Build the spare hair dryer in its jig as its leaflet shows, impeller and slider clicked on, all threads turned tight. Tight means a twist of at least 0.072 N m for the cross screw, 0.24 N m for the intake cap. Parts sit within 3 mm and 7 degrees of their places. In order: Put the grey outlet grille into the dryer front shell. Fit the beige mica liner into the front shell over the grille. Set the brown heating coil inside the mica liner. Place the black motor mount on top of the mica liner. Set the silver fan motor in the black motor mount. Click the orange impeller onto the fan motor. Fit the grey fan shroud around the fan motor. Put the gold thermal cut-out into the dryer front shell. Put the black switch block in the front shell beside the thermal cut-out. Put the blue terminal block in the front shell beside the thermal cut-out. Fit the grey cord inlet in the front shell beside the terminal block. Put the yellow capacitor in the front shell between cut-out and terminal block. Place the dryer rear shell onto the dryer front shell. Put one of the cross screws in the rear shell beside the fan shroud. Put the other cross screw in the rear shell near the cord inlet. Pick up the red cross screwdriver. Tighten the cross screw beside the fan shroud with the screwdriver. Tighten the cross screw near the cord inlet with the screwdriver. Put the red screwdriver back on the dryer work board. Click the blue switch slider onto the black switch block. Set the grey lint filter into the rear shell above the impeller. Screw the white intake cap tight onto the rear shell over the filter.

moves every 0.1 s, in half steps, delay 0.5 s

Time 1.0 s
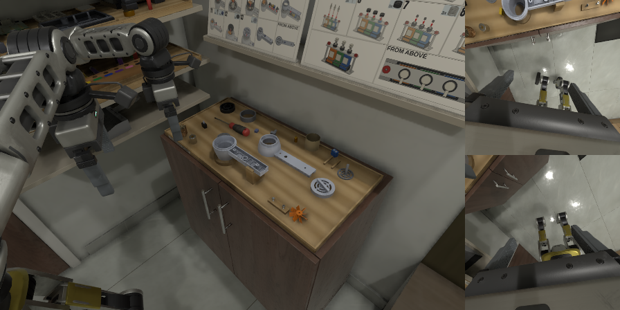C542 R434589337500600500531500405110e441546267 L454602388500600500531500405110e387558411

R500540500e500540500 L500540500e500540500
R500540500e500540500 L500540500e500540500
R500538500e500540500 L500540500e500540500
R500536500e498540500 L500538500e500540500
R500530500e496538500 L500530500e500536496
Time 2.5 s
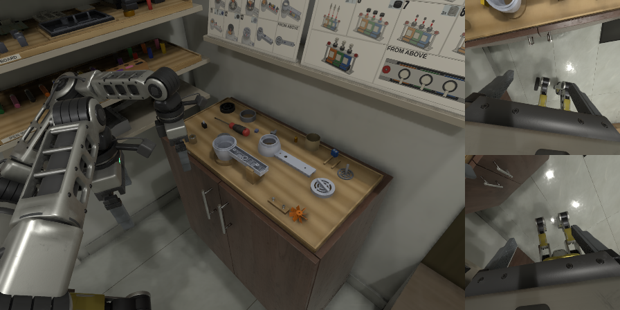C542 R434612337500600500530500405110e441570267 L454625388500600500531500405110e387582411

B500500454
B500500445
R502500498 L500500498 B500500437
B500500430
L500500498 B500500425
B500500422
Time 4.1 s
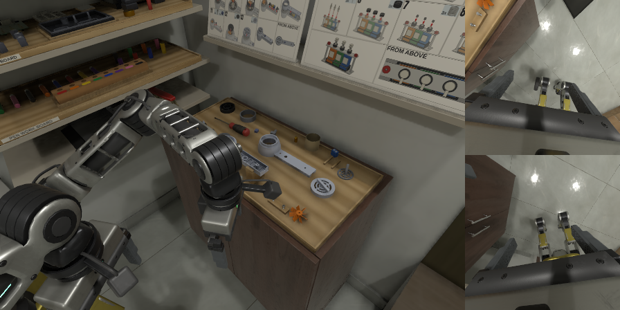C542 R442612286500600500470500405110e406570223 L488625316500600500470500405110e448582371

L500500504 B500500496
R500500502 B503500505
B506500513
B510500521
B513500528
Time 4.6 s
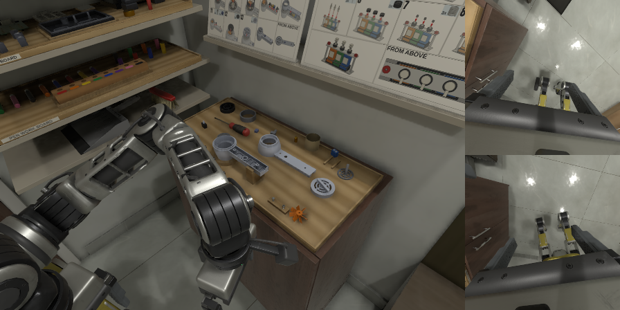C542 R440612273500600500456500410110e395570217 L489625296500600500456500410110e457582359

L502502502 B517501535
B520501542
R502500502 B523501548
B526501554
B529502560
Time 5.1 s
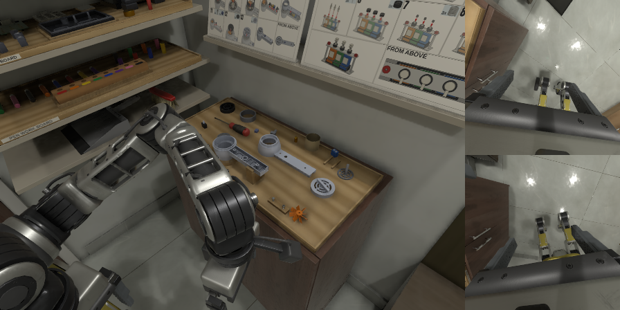C542 R443612276500600500460500408110e403570218 L492625300500600500460500408110e457582363

L500500502 B531502566
B533502570
B535502574
B537503577
R500502502 B538503580
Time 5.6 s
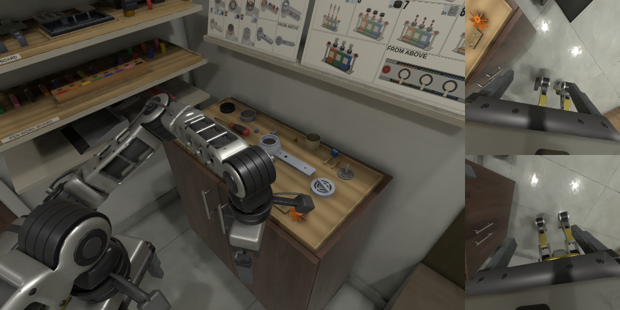C542 R457612287500600500476500403110e430570224 L501626320500600500477500403110e455582376

B539503583
B539503584
B540503585
B540503585
B540503584
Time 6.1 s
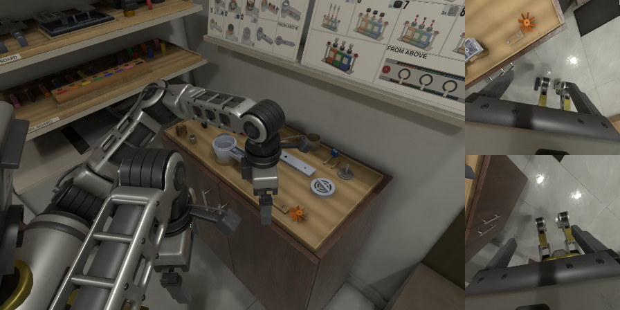C542 R474612308500600500503500400110e466570241 L508626352500600500504500400110e448582394

B539503583
B538503581
B537503578
B536502575
B534502571
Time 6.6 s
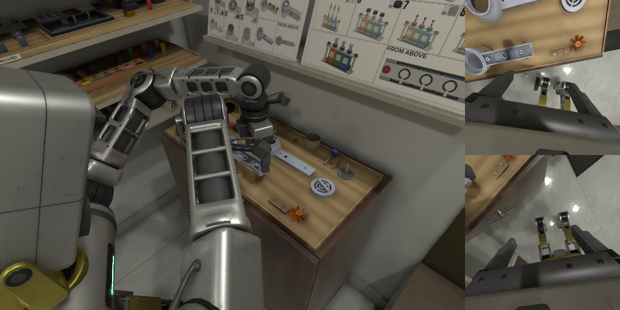C542 R486612338500600500534500406110e499570271 L504626390500600500535500406110e434582411

B531502567
B529502562
B526501556
B524501549
B521501543
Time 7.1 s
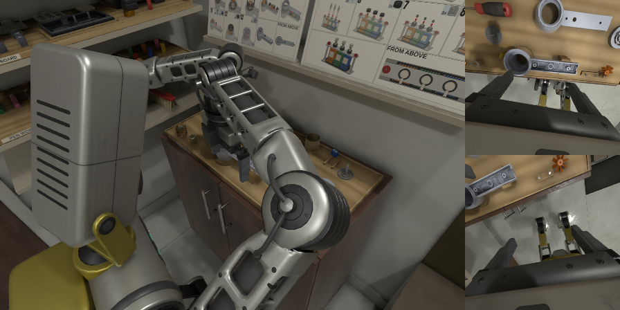C542 R488612367500600500560500420110e520570306 L490626422500600500561500420110e417582422

B517501537
B514500530
R502498498 L502498498 B510500522
B507500515
L502500498
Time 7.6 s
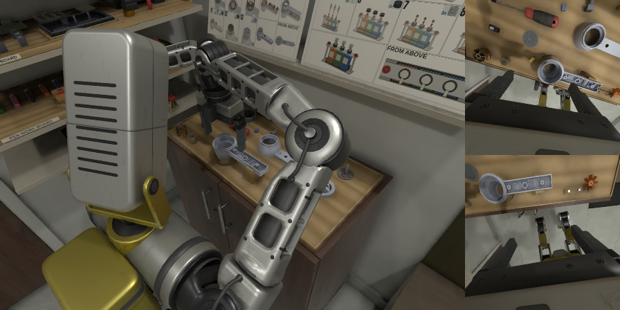C542 R484612388500600500576500435110e528570334 L475626442500600500576500435110e404582427

hold
R500500498
hold
hold
R530512500502500498460
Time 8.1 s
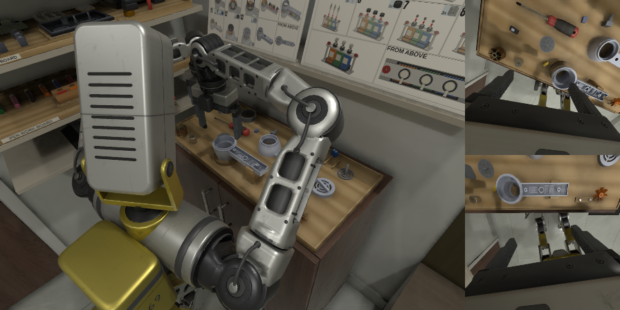C542 R481612397500600500581500442110e529570344 L467626450500600500582500442110e399582428

R564526501506500496460
R594538503508500494460
R608544503510500492460
R616546501510500492460e567528451
R618546501510500492488e561528449
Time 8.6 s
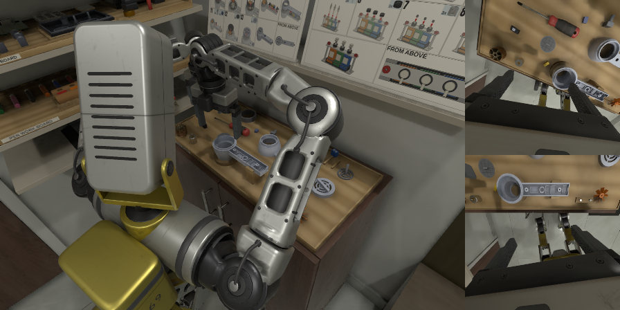C542 R482612396500600500581500442110e531570343 L467626449500600500581500442110e400582428

R616546503510500492500e557532449
R616546503510500492500e551536451
R616546501510500492500e547538451
R616546501510500492500e541538452
R616546503510500492500e535538454
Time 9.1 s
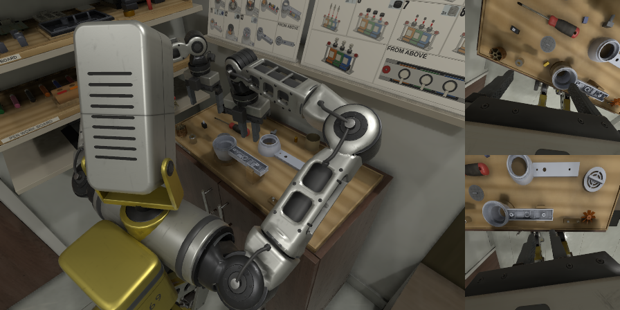C542 R509623397506599508581500442026e548578332 L467626449500600500581500442110e400582428

R616546503510500492500e532538458
R616546501512500492500e528538460
R614544501512502492500e524536464
R602540501510502494500
R584532501508500494500
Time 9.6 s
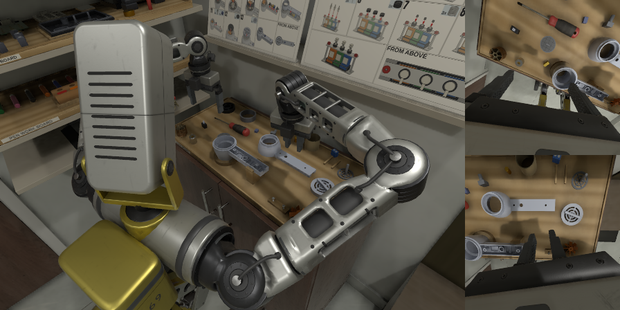C542 R540636397513598518581500442026e560588320 L467626449500600500581500442110e400582428

R558522501
R534512502502500496500
R516506502502500498500
R508504500
hold
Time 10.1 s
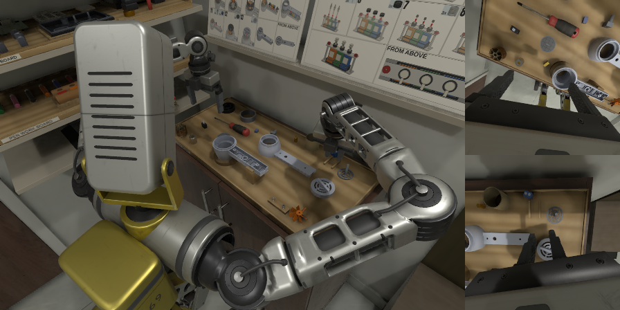C542 R569648398519595527581500442026e566597311 L467625449500600500581500442110e400582428

hold
hold
R508524506
R514546512
R512546512
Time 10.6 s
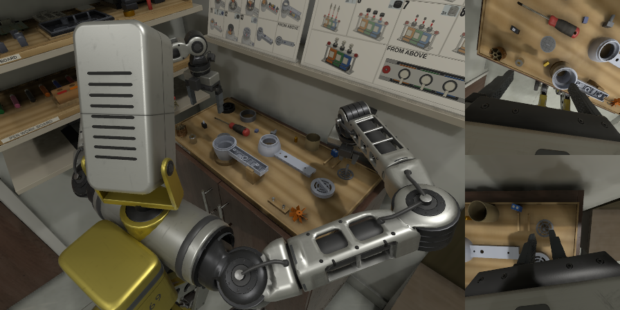C542 R576650398520594528581500442026e567599310 L467626449500600500581500442110e400582428

R506530510502500500500
R504516506
R502510502
R500504502
hold
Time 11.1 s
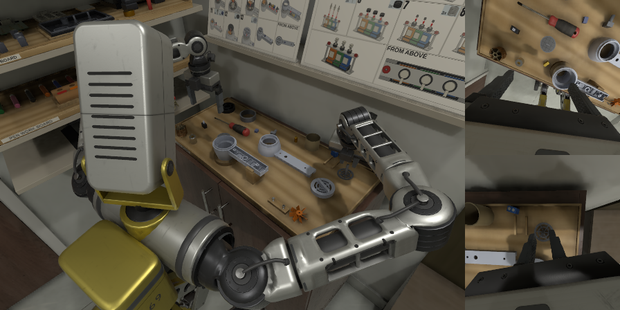C542 R578657400520594528581500442026e567602312 L468626449500600500581500442110e400582428

hold
R500500500500500500474
hold
hold
hold
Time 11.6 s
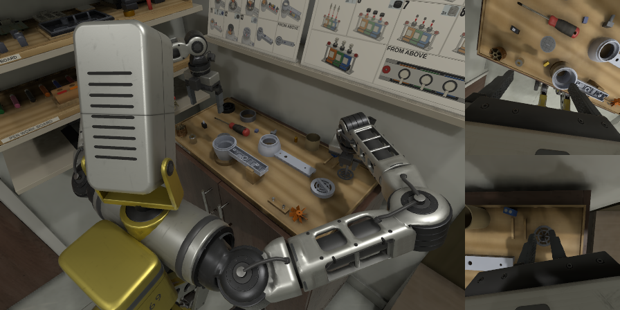C542 R579660401521593529581500442026e567603313 L467626449500600500581500442110e400582428

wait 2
R488480502500498500500
R472464508500496500500
R442460519500488500500
R414470529498482500500e486474528
R394474533498478500500e482474538
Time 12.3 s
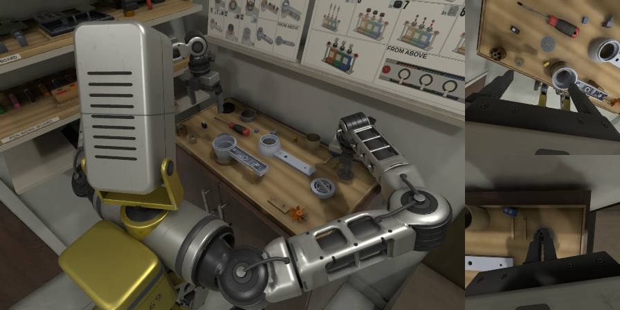C542 R579660401521593529581500442007e567603313 L467626449500600500581500442110e400582428

R386474535500478500500e478476544
R384472537500476500500e476476544
R384472537500476500500
R384474537500476502500
R384474535500476502500
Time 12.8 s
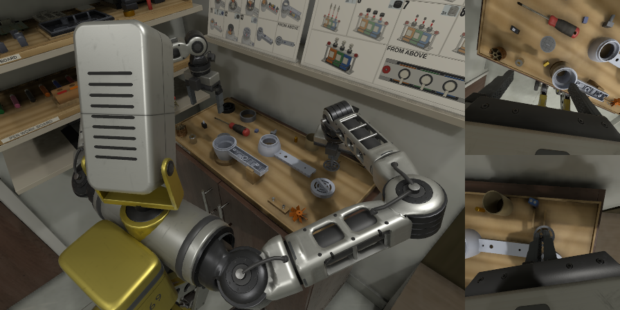C542 R561651406517594531588500452007e564597318 L467626449500600500581500442110e400582428

R386474535500476500500
R384474535500476500500
R384474537500476500500e445480559
R386476537502478500500e439480557
R384482535502476502500e437488557
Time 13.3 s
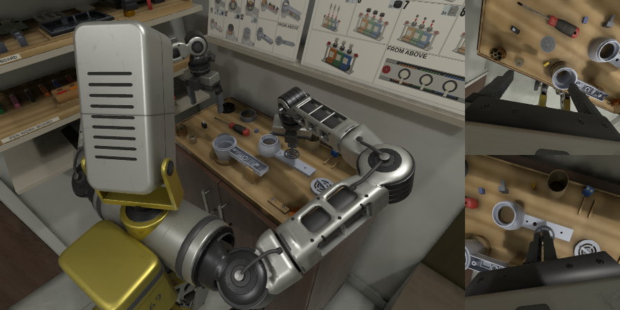C542 R530644416510594534596500473007e556592333 L467626449500600500581500442110e400582428

R386490535500476502500
R398502531500480500500
R416512525500484500500
R446522517502488500500
R474528508
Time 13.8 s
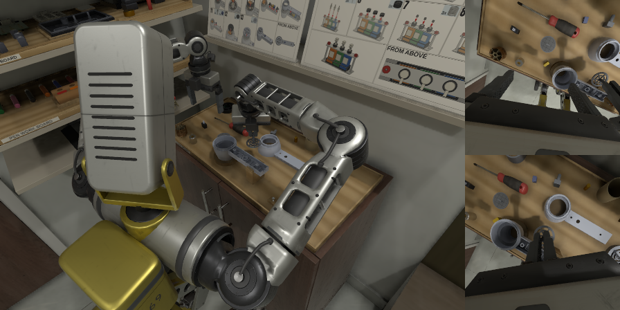C542 R499638426502594535600500494007e541587348 L467626449500600500581500442110e400582428

R492526504
R498518502
R500512500
R500508500
hold
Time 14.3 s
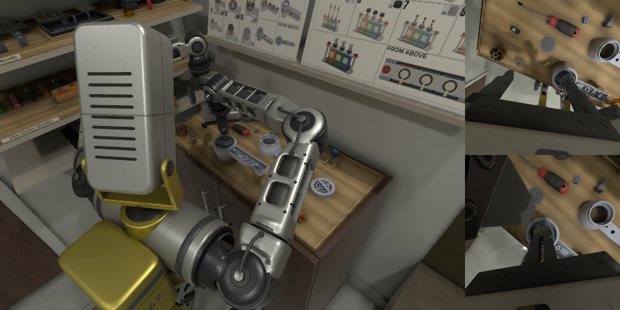C542 R480642431498594535600499507007e530590358 L467626449500600500581500442110e400582428

hold
hold
R502506500
R502514500
R502514502
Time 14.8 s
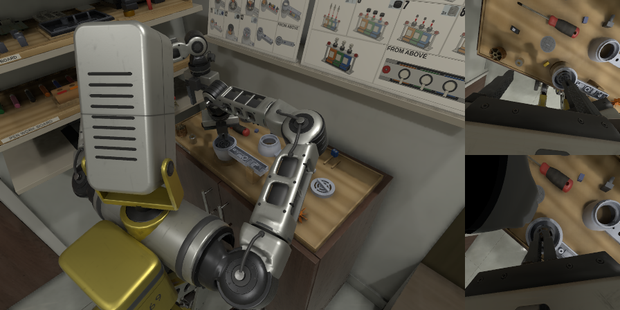C542 R480645432498594535600499507007e530591359 L467626449500600500581500442110e400582428

R500508502500500502500
hold
R498502500
hold
R498502498
hold
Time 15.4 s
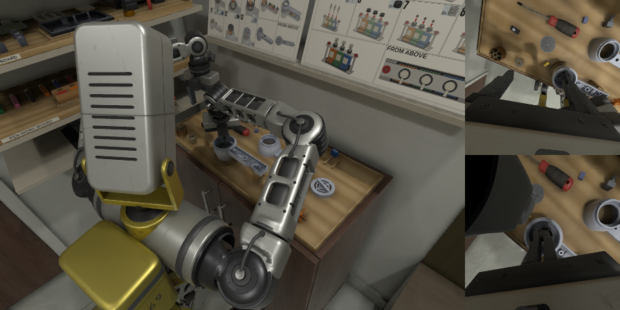C542 R480647432498594535600500507007e530592359 L467626449500600500581500442110e400582428

R500502498
R502502500
hold
R500500502
hold
hold
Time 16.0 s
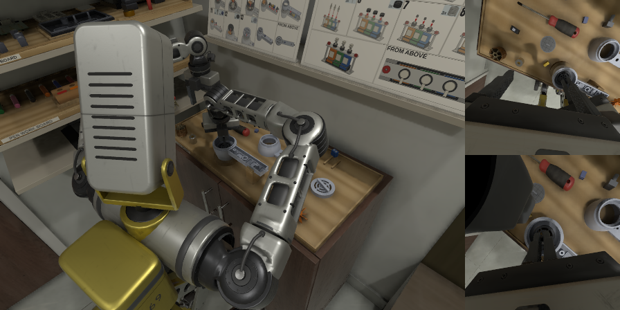C542 R480647432497594535600500507007e530593359 L467626449500600500581500442110e400582428

hold
R500518500
R500534500
R500544500
R500540500
R500532498
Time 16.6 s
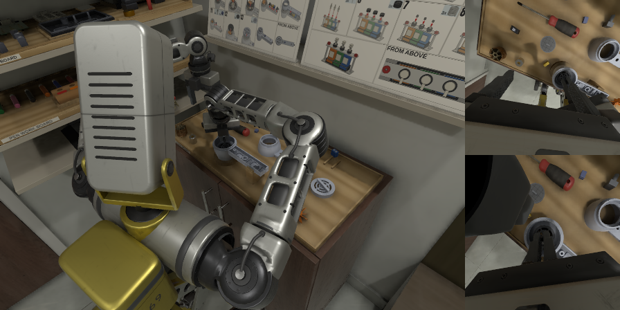C542 R480648432497594535600500507007e530593359 L467626449500600500581500442110e400582428

R502524498
R502514500
R500508502
hold
hold
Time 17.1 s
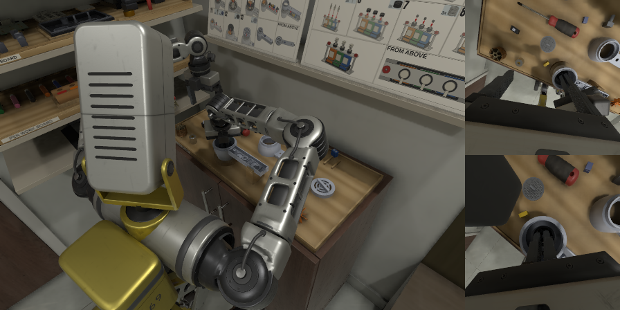C542 R480656432497594535600500507007e531597360 L467626449500600500581500442110e400582428

hold
R500500500500500500510
R500500500500500500509
hold
hold
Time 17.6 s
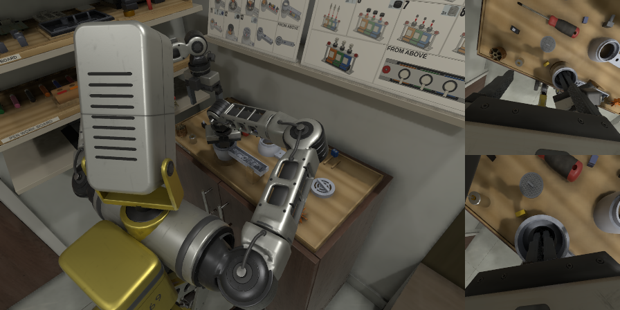C542 R480659432497594535600500507007e531598360 L467626449500600500581500442110e400582428

R500482498
R500450498
R502432498
R504436496500502500500
R510458482500510500540
R522480462502518500540e524470472
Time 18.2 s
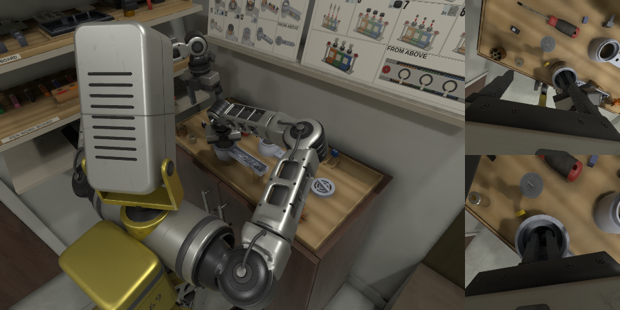C542 R480659432497594535600500507016e531597360 L467626449500600500581500442110e400582428

R541496450504526500540e538470462
R561500449504532500500
R586502465502534500500
R606504485502534500500
R620512501502532498500
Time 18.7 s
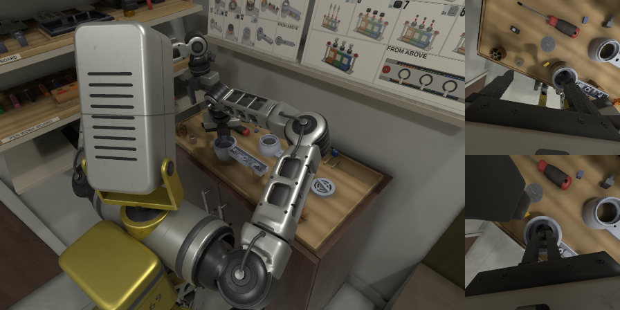C542 R482645429499593536600500502043e533590356 L467626449500600500581500442110e400582428

R622520507502530498500
R622522515502528498500
R620520525502526498500
R620518535502522498500
R620518541502520498500e508522502
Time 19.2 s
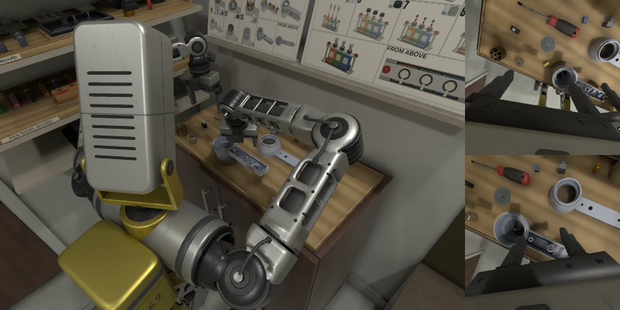C542 R503645420510592538596501473067e546588344 L467626449500600500581500442110e399582428

R612516541502516498500e500520510
R596512537502514498500
R572510529502512498500
R548508519502508498500
R526506512
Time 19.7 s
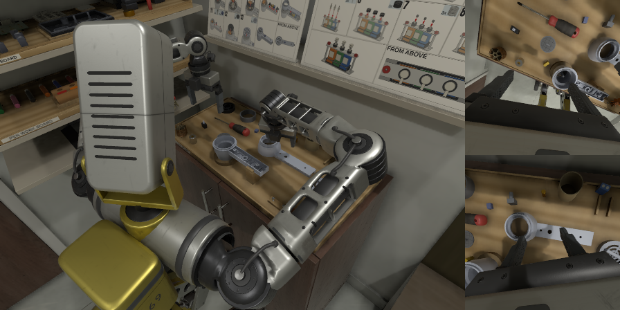C542 R536651426520591536587500451067e552594340 L467626449500600500581500442110e399582428

R512502506
R504500504
hold
R500500500500502500500
R500500500
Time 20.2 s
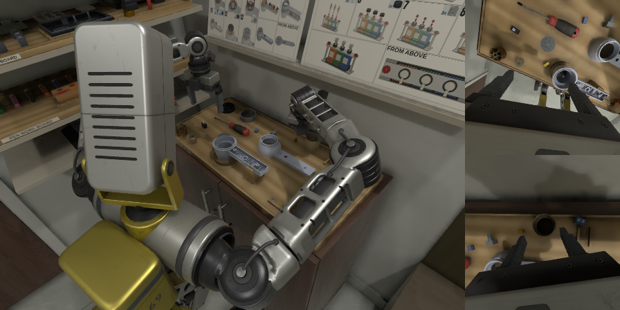C542 R557654434525591534581500442067e551599344 L467626449500600500581500442110e400582428

hold
R502512504
R508530510
R510540514
R510534514
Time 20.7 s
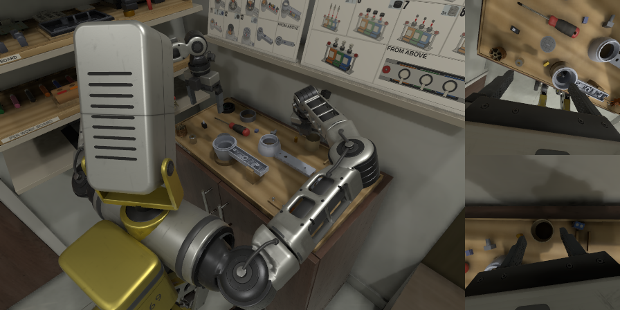C542 R558654434525591534581500441067e551599344 L467626449500600500581500442110e400582428

R506524510
R504514506
R502506502
hold
R500500500500500500477
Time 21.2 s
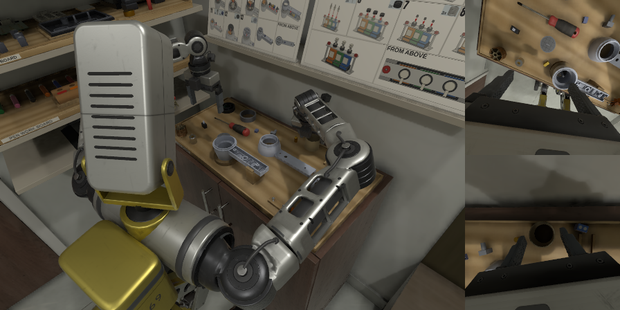C542 R559660437525591534581500441067e550603347 L467626449500600500581500442110e400582428

hold
hold
hold
hold
R500500500500500500493
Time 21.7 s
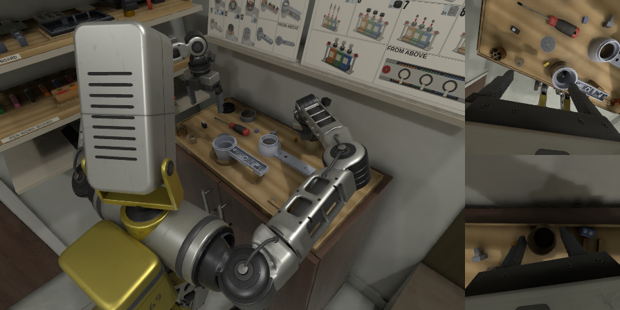C542 R560663438525591534581500441067e550605347 L467626449500600500581500442110e400582428

R500500500500500500504
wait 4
R492484492
R480470480
R458468458
R435476437
R421484423
R415490417
R415498417e512468462
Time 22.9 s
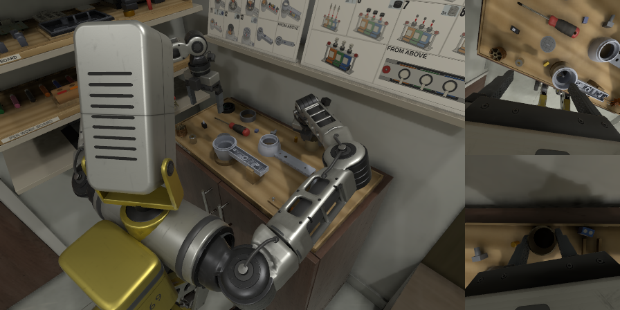C542 R559661437525590534581500441049e551602345 L467626449500600500581500442110e400582428

R419502421e506472472
R433510435e502482484
R453518455
R474526474
R488528488
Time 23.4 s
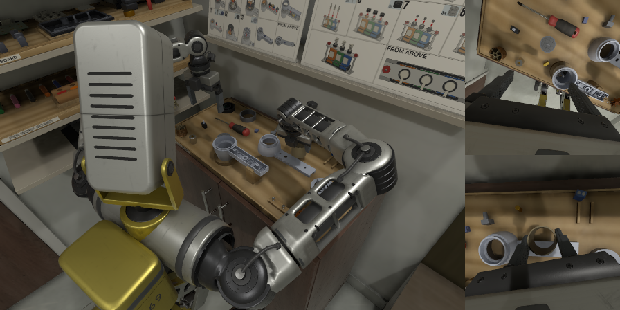C542 R540656418525590535581500442049e556593334 L467626449500600500581500442110e400582428

R496522498
R498514500
R500508500
R500506500
R500504500
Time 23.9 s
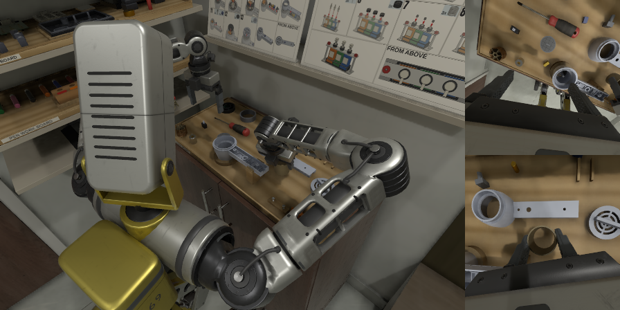C542 R527660405525591534581500441049e557592332 L467626449500600500581500442110e400582428

hold
hold
R500500500500500500514
hold
hold
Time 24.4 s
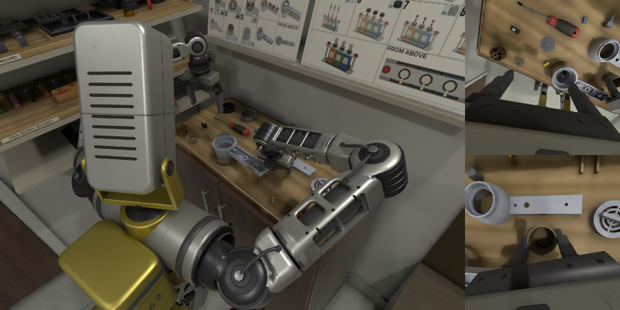C542 R527663405525591534581500442049e557593333 L467626449500600500581500442110e400582428

hold
R500496500 L504502496500500500460
R500474498 L526512480500500500460
R504450494 L552522461500500500460
R520444478496500504500 L575532441500500500460
